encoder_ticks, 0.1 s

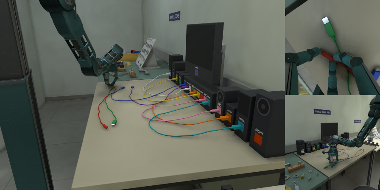R joints -45 24 85 43 -86 120, 348 401 868, -5 13 -99, 35 -93 -14, 25, tips 0 -41 152, 9 5 153, -9 5 153. Torso joints 695. Base. Camera 42 -922 1210, 36 88 -30, 92 -38 -3
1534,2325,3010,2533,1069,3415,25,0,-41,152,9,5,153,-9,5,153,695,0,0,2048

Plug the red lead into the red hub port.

1581,2294,3016,2640,1099,3358,10,0,-38,152,4,2,152,-4,2,152,695,0,0,2048
